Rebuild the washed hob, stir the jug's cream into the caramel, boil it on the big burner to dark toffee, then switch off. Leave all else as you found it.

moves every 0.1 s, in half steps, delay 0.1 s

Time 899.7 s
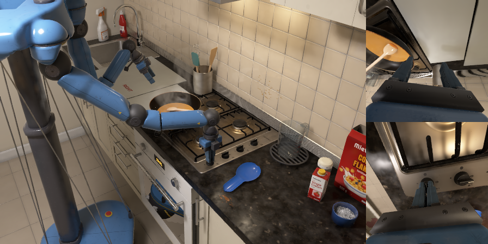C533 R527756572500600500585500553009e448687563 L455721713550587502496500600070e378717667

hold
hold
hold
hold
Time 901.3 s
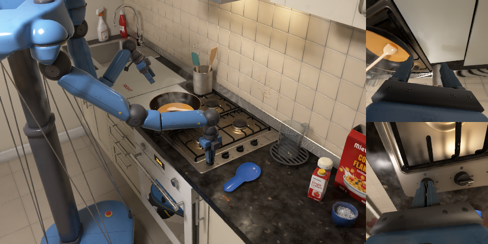C533 R527756572500600500585500553009e448687563 L455721713550587502496500600070e378717667

hold
hold
hold
hold
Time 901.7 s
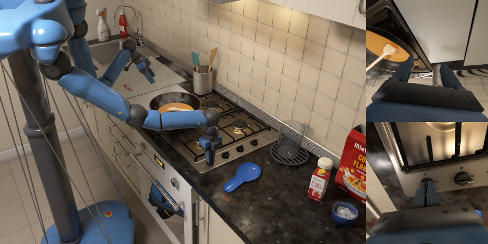C533 R527756572500600500585500553009e448687563 L455721713550587502496500600070e378717667

hold
hold
hold
hold
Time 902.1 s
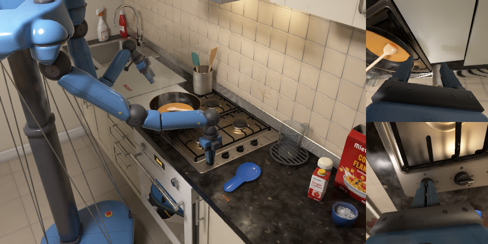C533 R527756572500600500585500553009e448687563 L455721713550587502496500600070e378717667

hold
hold
hold
hold
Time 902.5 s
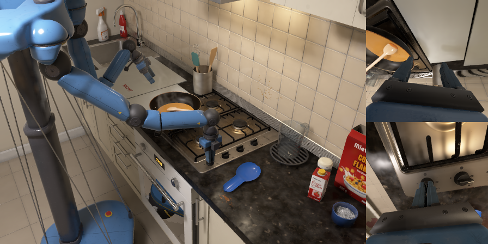C533 R527756572500600500585500553009e448687563 L455721713550587502496500600070e378717667

hold
hold
hold
hold
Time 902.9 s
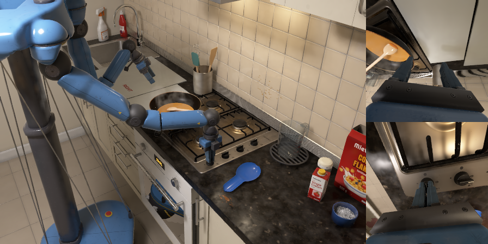C533 R527756572500600500585500553009e448687563 L455721713550587502496500600070e378717667

hold
hold
hold
hold
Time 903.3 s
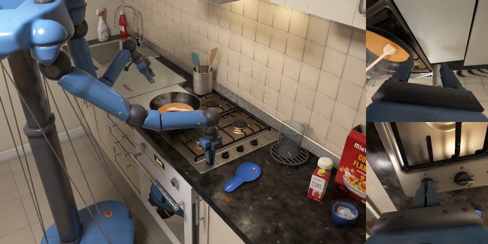C533 R527756572500600500585500553009e448687563 L455721713550587502496500600070e378717667

hold
hold
hold
hold
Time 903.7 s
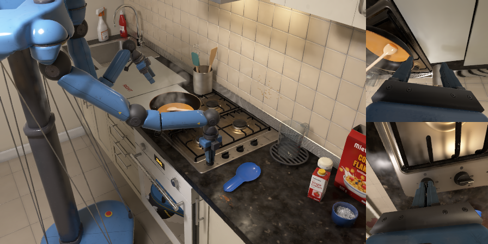C533 R527756572500600500585500553009e448687563 L455721713550587502496500600070e378717667

hold
hold
hold
hold
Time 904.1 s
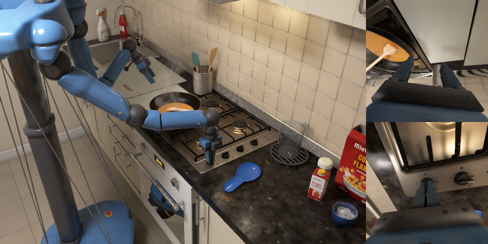C533 R527756572500600500585500553009e448687563 L455721713550587502496500600070e378717667

hold
hold
hold
hold
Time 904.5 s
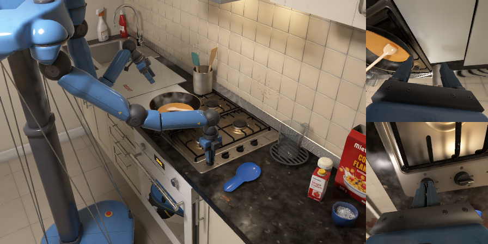C533 R527756572500600500585500553009e448687563 L455721713550587502496500600070e378717667

hold
hold
hold
hold
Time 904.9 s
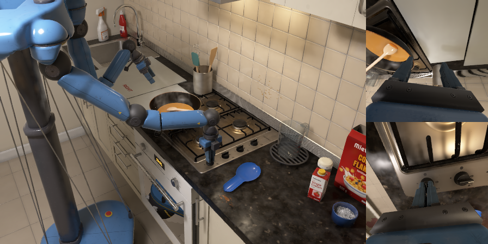C533 R527756572500600500585500553009e448687563 L455721713550587502496500600070e378717667

hold
hold
hold
hold
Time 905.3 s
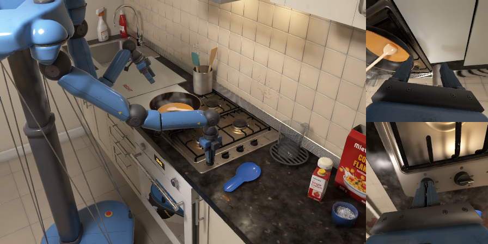C533 R527756572500600500585500553009e448687563 L455721713550587502496500600070e378717667

hold
hold
hold
hold
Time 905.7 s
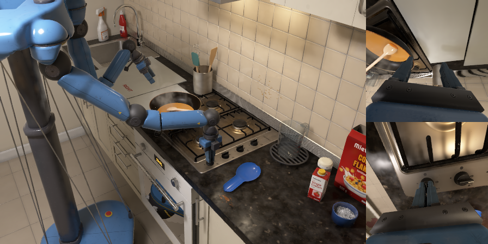C533 R527756572500600500585500553009e448687563 L455721713550587502496500600070e378717667

hold
hold
hold
hold
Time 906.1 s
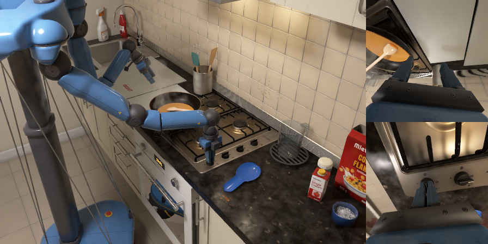C533 R527756572500600500585500553009e448687563 L455721713550587502496500600070e378717667

hold
hold
hold
hold
